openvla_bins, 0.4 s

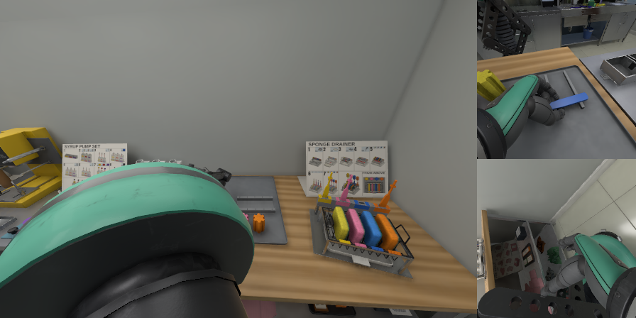R 177 752 115, 11 -41 91, 73 65 20, 96, tips 15 -12 123, 21 106 124, 4 106 125, -13 107 122, -28 104 102. L -196 263 771, -54 72 43, 5 -49 87, 12, tips 15 -28 124, 15 -66 126, 6 -43 74, -9 -40 66, -21 -39 60. Base. Head 63 28. Camera 1420, -4 -87 -49

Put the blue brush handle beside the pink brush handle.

128 128 128 128 128 128 255 128 128 128 128 128 128 128 128 128 128 128 128 128 128 128 128 128 128 128 128 128 0 128 123 128 128 133 128 128 128 128 128 128 128 128 128 128 128 128 128 128 128
